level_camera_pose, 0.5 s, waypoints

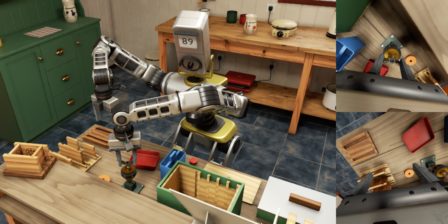R -265 696 1061, 0 100 0, 79 0 -61, 110. L -166 745 865, 0 100 0, -100 0 -9, 44. Base. Camera 1687, -1 52 85, 100 2 0
R434674515500600500579500439110 L458686466500600500400500491044 B500500500

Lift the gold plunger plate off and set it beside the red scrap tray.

R436674511500600500579500439105 L467680466500600500400500491034
